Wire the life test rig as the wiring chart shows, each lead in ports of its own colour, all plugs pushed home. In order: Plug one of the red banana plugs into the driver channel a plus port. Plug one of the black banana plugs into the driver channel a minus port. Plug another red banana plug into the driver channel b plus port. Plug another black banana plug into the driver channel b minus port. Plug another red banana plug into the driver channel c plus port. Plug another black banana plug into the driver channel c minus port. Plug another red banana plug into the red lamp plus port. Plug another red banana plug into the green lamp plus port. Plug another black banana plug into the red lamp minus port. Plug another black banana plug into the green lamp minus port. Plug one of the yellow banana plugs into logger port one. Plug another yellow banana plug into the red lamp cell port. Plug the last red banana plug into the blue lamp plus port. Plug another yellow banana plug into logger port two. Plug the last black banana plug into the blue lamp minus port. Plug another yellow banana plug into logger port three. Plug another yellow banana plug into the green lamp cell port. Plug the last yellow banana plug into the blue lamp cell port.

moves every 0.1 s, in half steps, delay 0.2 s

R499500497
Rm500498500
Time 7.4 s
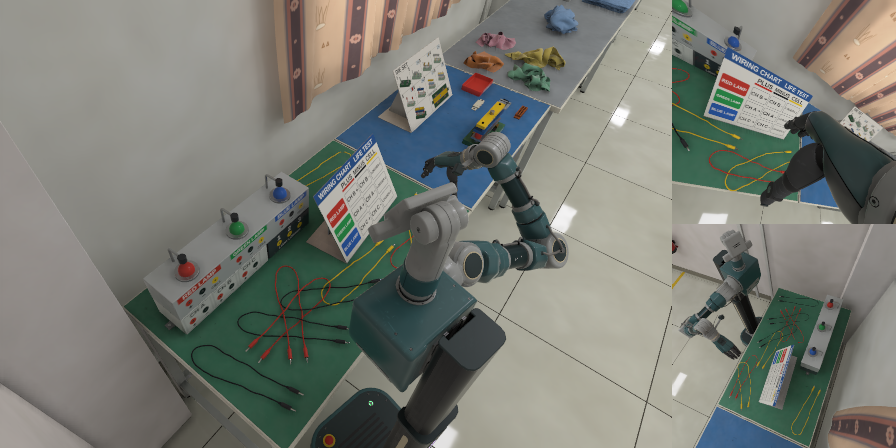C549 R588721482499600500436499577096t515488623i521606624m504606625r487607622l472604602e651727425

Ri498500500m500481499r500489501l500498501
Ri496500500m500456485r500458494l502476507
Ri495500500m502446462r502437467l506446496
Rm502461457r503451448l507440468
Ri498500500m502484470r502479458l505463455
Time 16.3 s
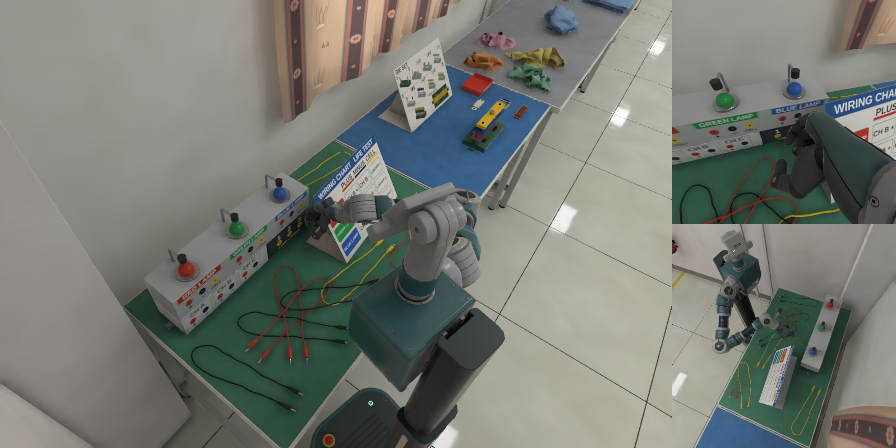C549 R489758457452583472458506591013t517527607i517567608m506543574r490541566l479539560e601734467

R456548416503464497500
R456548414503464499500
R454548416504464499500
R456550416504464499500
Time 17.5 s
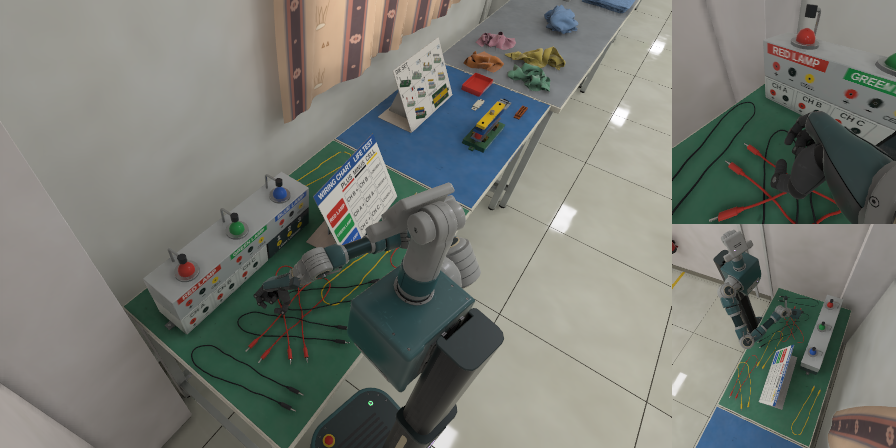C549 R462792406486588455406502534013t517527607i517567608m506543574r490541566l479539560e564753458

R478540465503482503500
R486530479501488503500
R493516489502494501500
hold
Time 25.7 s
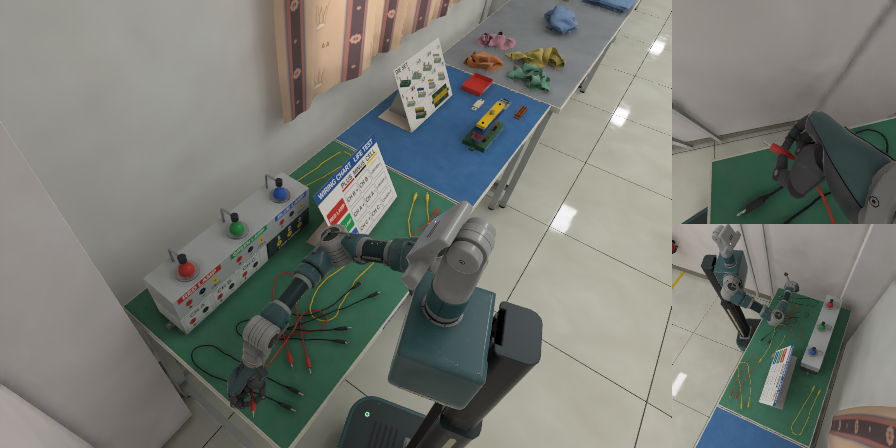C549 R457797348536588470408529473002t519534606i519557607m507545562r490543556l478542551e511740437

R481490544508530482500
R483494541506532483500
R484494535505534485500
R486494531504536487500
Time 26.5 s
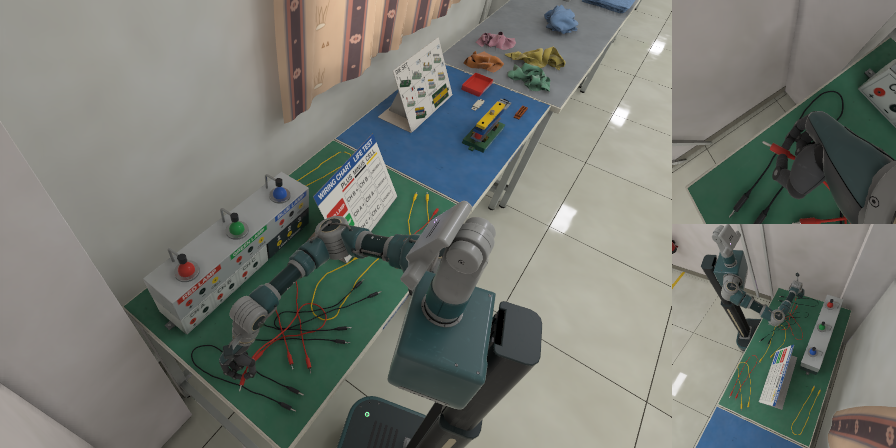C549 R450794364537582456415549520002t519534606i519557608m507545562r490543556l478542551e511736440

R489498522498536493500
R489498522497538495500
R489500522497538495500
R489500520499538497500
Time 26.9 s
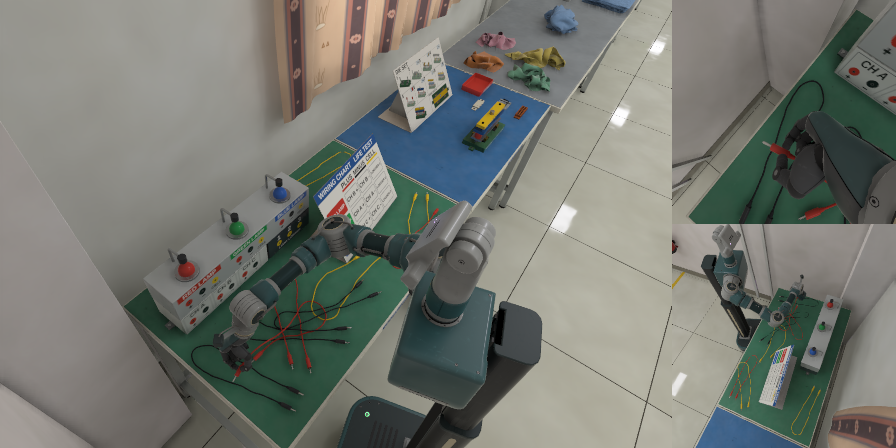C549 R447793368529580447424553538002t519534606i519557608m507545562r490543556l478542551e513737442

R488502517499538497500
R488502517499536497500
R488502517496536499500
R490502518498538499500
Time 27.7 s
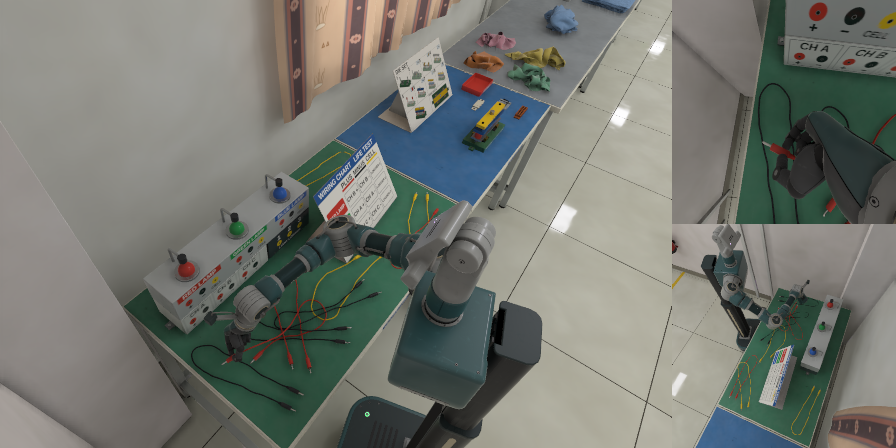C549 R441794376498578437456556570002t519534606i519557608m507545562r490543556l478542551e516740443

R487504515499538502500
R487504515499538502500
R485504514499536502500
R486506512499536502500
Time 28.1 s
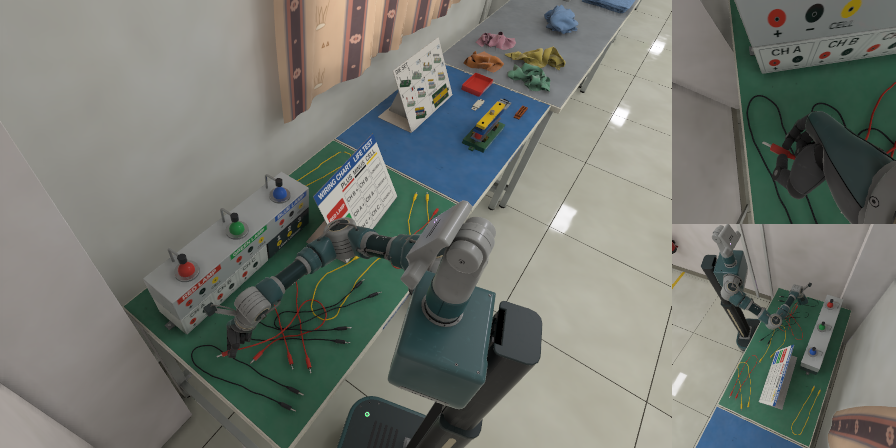C549 R437795380480577439476556579002t519534606i519557608m507545562r490543556l478542551e517742442

R486506512499538504500
R485506514501538504500
R482506515503538503500
R481510513501538503500e493516475
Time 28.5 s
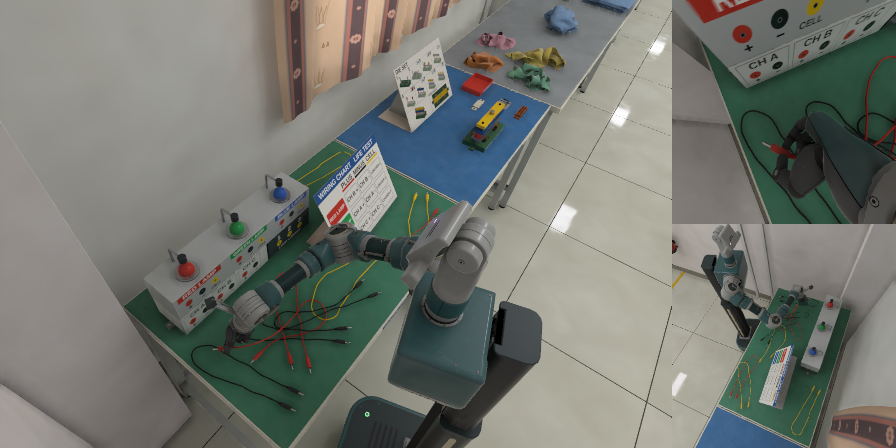C549 R433796384461576448499556583002t519534606i519557608m507545562r490543556l478542551e516744440

R481510513501538504500
R481512515503538505500
R476512515503538505500
R474514515503538503500t500505498i501495498
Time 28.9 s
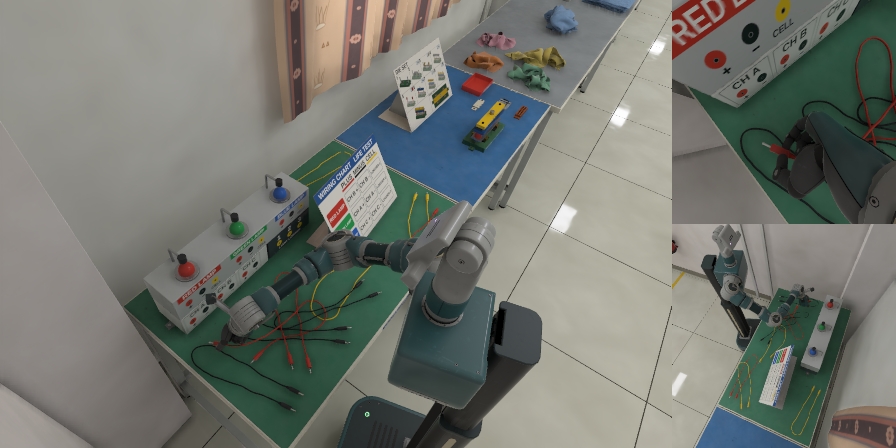C549 R428799388446575462519555581002t519534606i519557608m507545562r490543556l478542551e515746435

R474516517503538503500e478498470
R471518518501536504500e473486474
R470518520501532504500e471480478
R471516518499526504500i501494497e473480479
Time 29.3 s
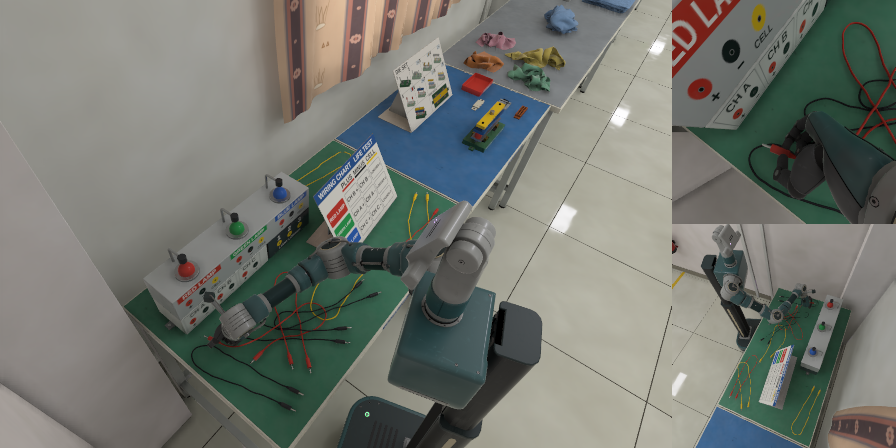C549 R421802393436574478538555574001t518534606i519556608m507545562r490543556l478542551e511746429

R479512512499520502500t500505498e478482482
R486508510499514502500e485488487
Ri501495498e492492493
R498500499500502500500
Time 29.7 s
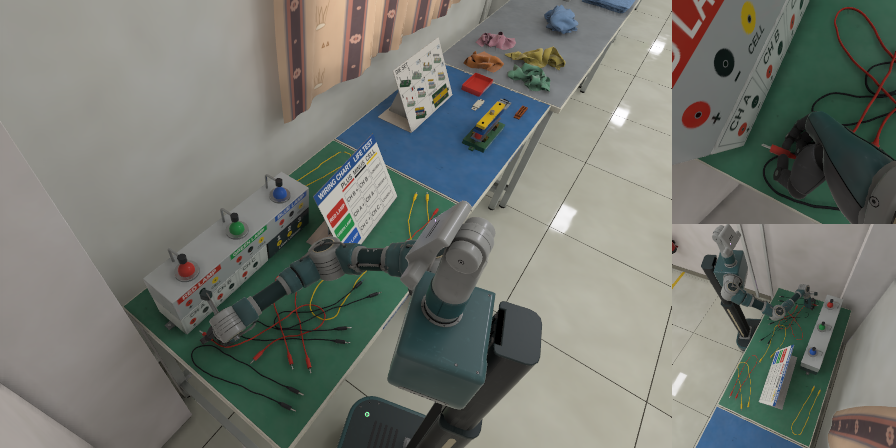C549 R417804396432572487546556569001t517535606i519556608m507545562r490543556l478542551e506743426

R501498498
hold
hold
R491498514498508499500
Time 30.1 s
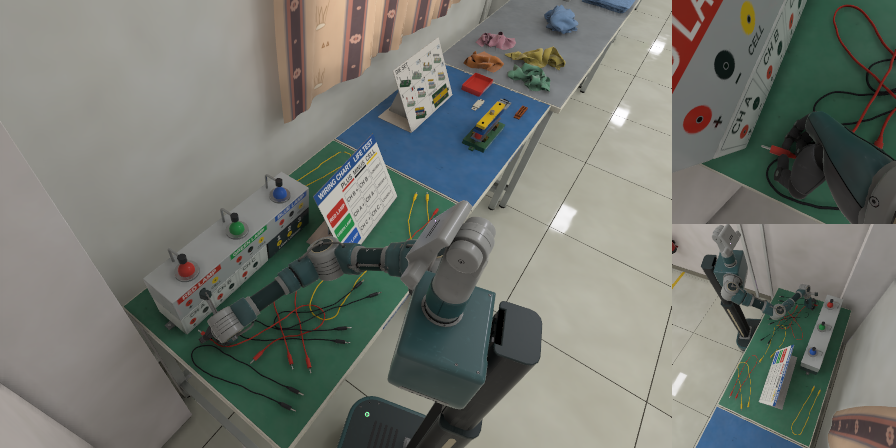C549 R417805396432572487547556568001t517535606i519556608m507545562r490543556l478542551e506742425

R485496527499516497500
R486496523499512497500
hold
hold
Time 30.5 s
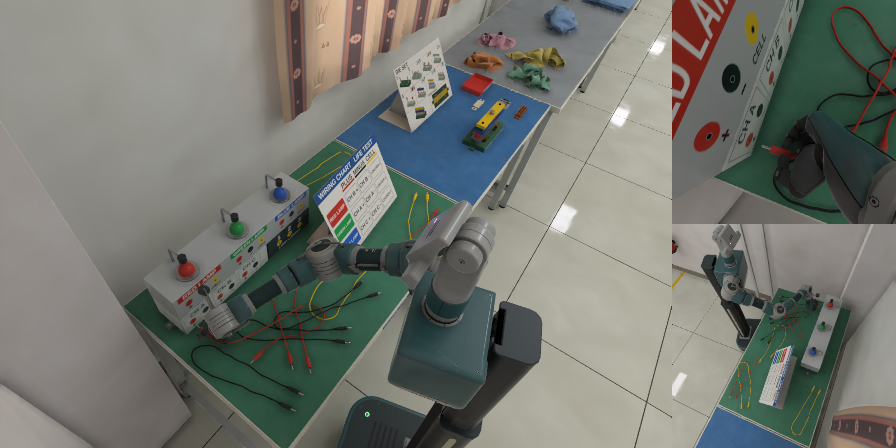C549 R414804401432573491552556564001t517535606i519556608m507545562r490543556l478542551e505741424

hold
hold
hold
hold
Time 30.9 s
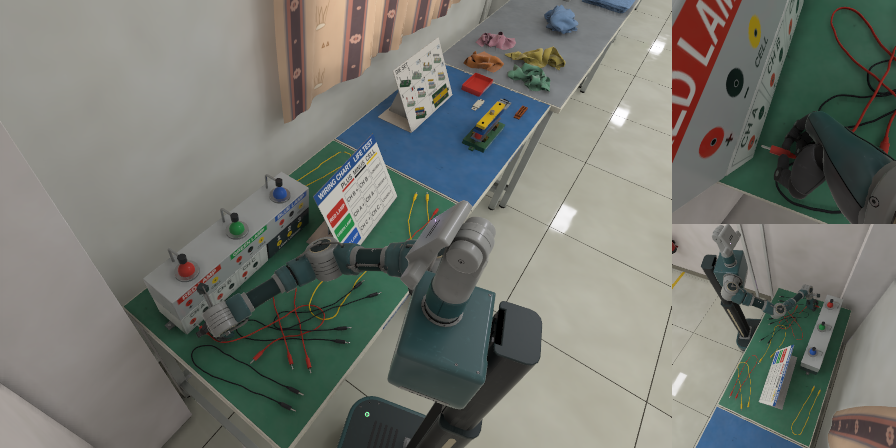C549 R414804401432573491552556564001t517535606i519556608m507545562r490543556l478542551e505741424

hold
hold
hold
hold
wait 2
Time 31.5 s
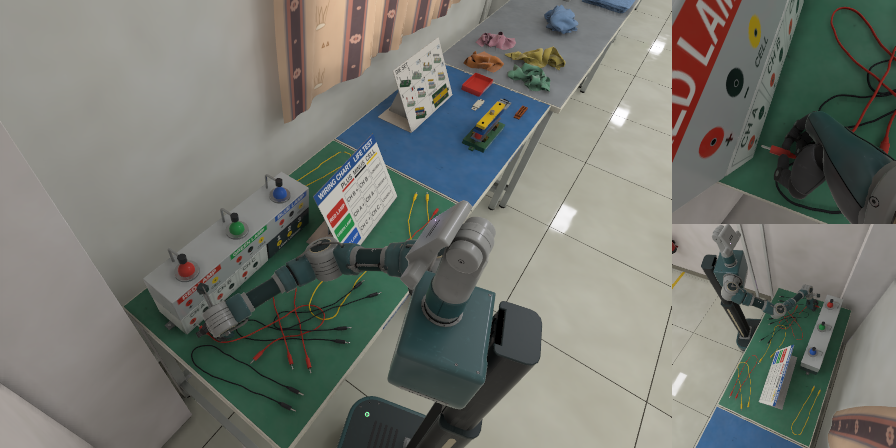C549 R414804400432573491552556564001t517535606i519556608m507545562r490543556l478542551e505741424

hold
hold
R495498503500502500500
R490498505
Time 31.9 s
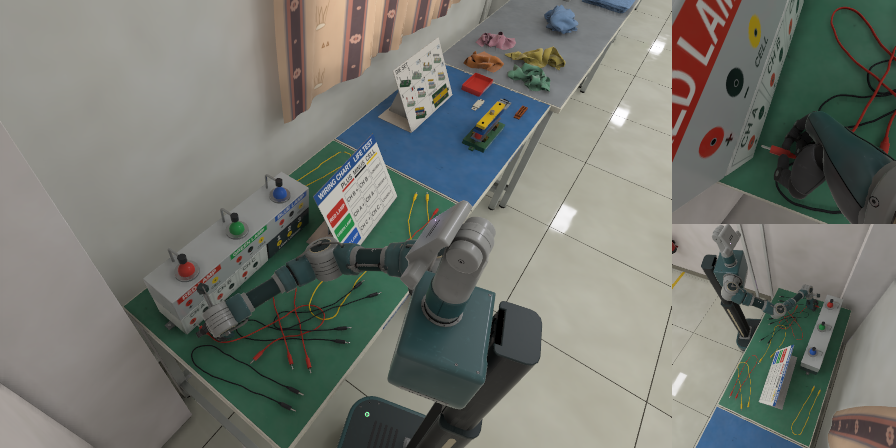C549 R414804401432573491552556564001t517535606i519556608m507545562r490543556l478542551e505741424

R487498506
R492498506
R494496504
R495498503
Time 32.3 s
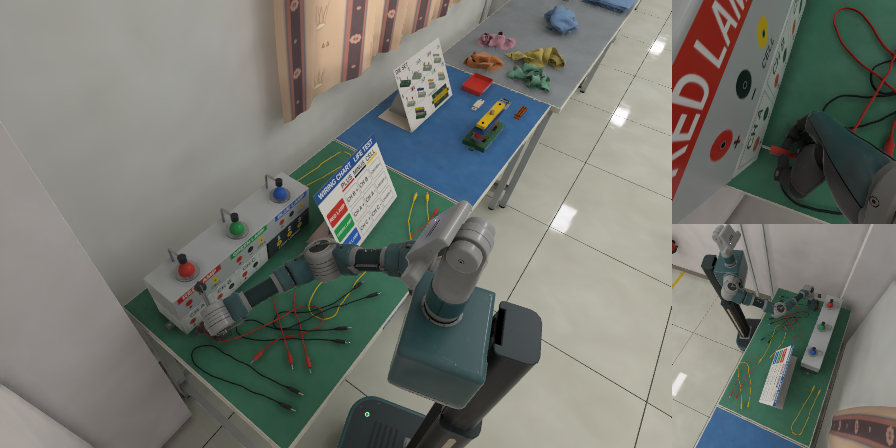C549 R412804402432573491553556563001t517535606i519556608m507545562r490543556l478542551e504740423

R495498503
R495500503
R495498503
R495498503
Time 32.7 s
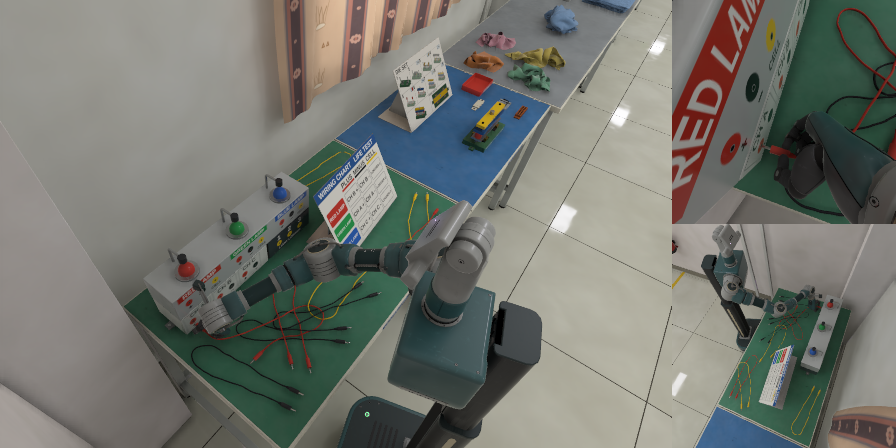C549 R411804403432573491553556563001t517535606i519556608m507545562r490543556l478542551e503740423

hold
hold
Rt501506497i501493496
Rt501508497i501492496
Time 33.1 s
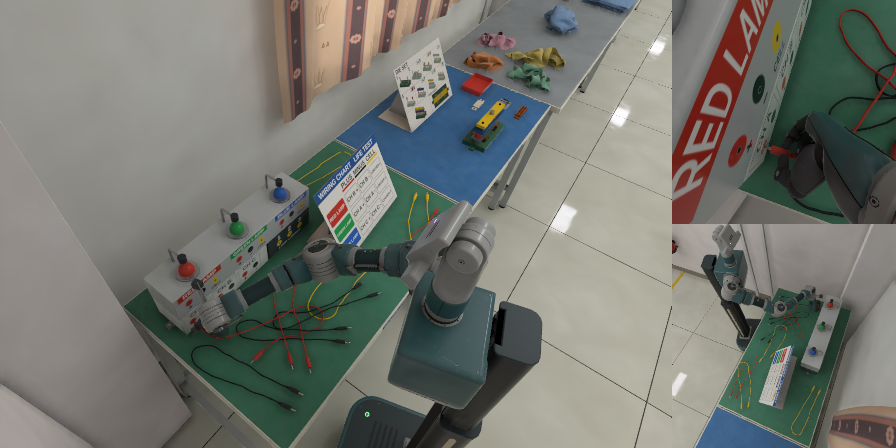C549 R410804404432573491553556563001t517535606i519556608m507545562r490543556l478542551e503739422

R498500499t502510495i502490494m500500501
R494500504t503516491i503485490r500500501l501500501
R489498509t504521487i505480486
R487496513t504521487i505480485
R488496511t504521487r500500499l500500499
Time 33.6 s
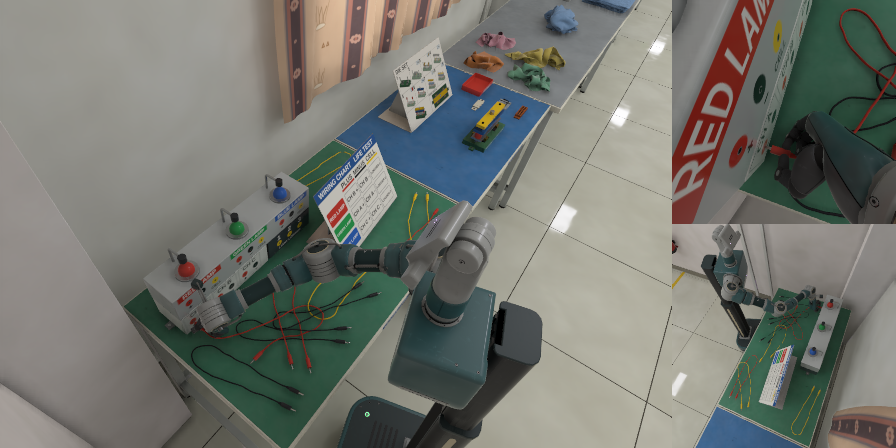C549 R409804404432573491553556563000t516536605i519556608m507545563r490543557l479542552e502739422

R489496513i505479485
R488496517
R486494518
R485494520
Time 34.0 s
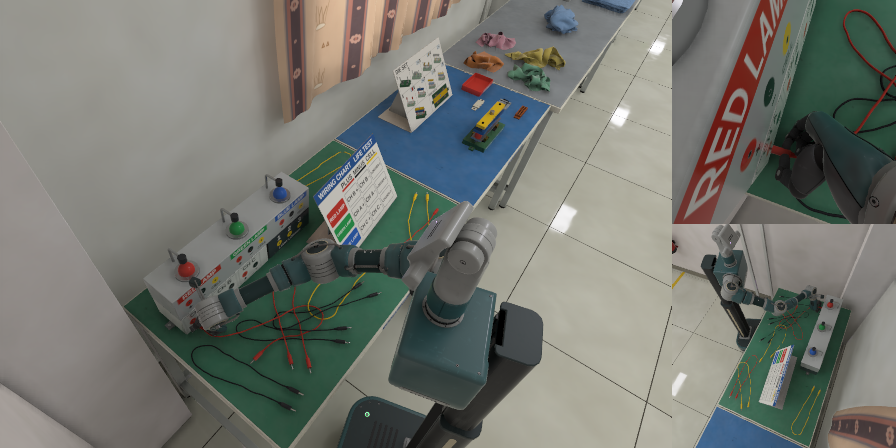C549 R408804405433573491553556563000t515536605i518556608m507545563r490543556l478542551e502739421

hold
R491494516
hold
hold
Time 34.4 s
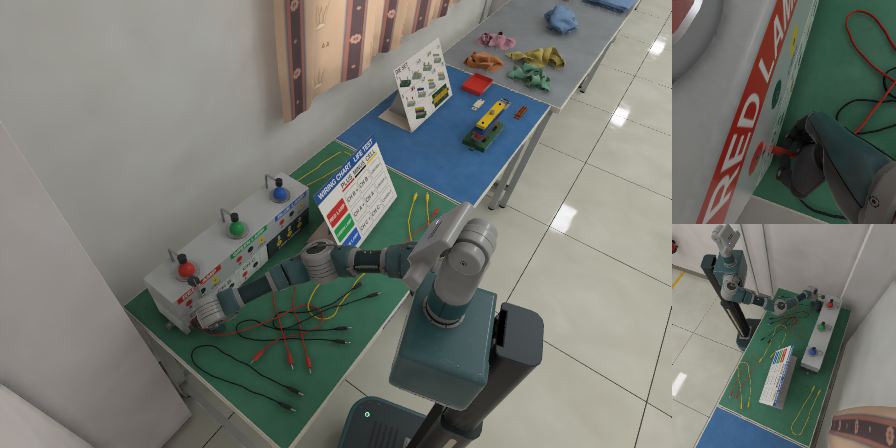C549 R407804406433573491553557563000t514536605i518556608m507545563r490543556l478542551e501738420

hold
hold
hold
hold
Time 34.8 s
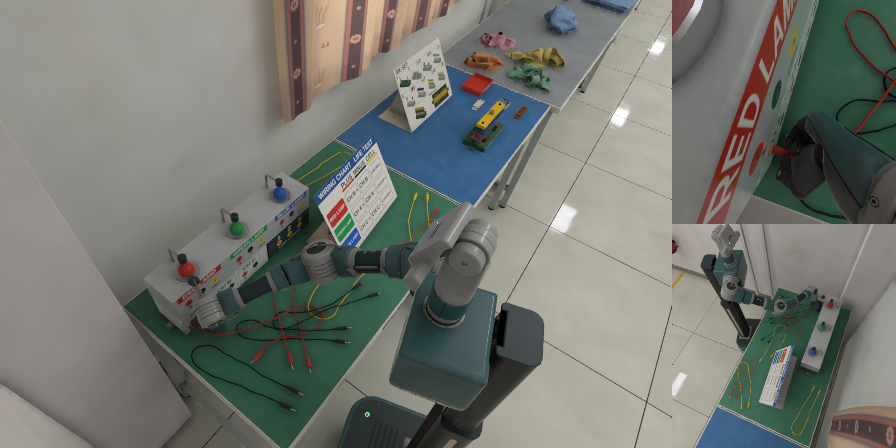C549 R407804406433573491553557563000t514536605i518556608m507545563r490543556l478542551e501738420

hold
hold
hold
R491494516
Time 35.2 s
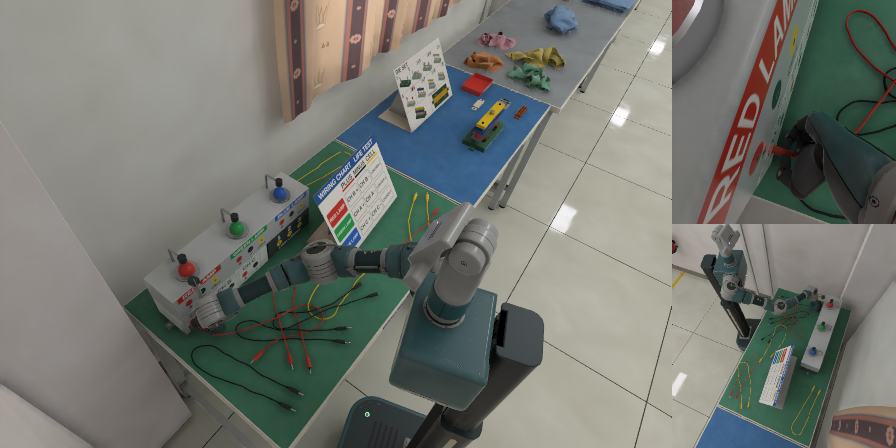C549 R407804406433573491553557563000t514536605i518556608m507545563r490543556l478542551e501738420

Re490480505
R491496514e484464510
Re482456509
R493498515e482454505
Re482454503
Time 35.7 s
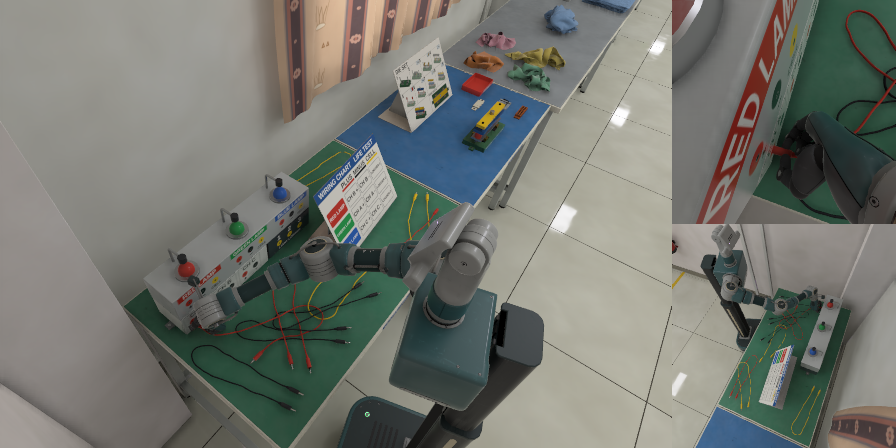C549 R407804406432573491553557563000t514536605i518556608m507545563r490543556l478542551e499733422

Re482456498
R496500513e484458497
Re483460493
R496500513501500498500e483462486
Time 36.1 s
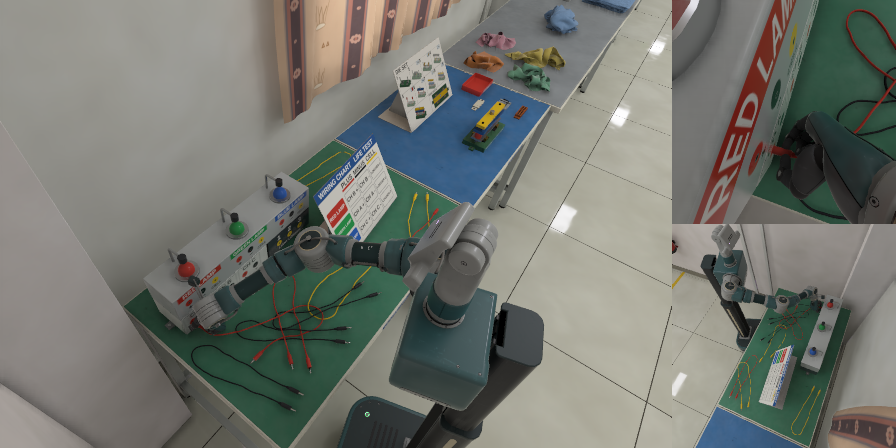C549 R407804406432573491553557563000t514536605i519556608m507545563r490543556l478542551e496724422

R496500513e483460482
R498500514e486466485
Re492480491
hold
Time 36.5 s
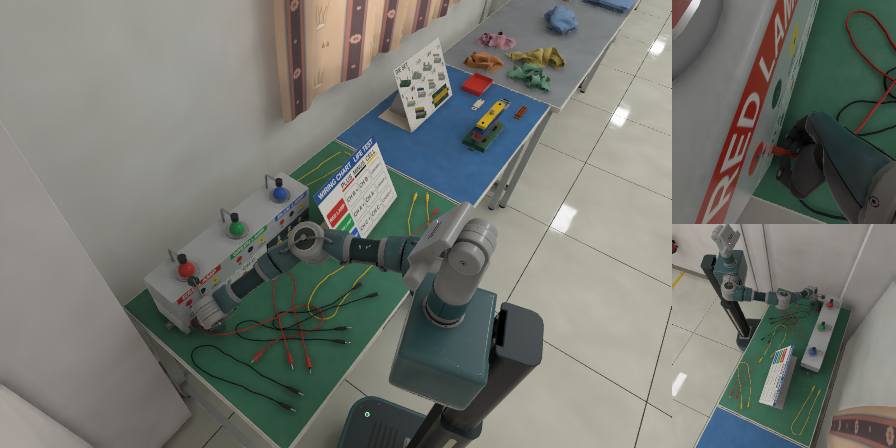C549 R407803406432573491552557564000t514536605i519556608m507545563r490543556l478542551e493716419

hold
hold
R499504510502502501500i505480486
R501506509t505514493i503488491m500499503r500499502l501499502e502514501
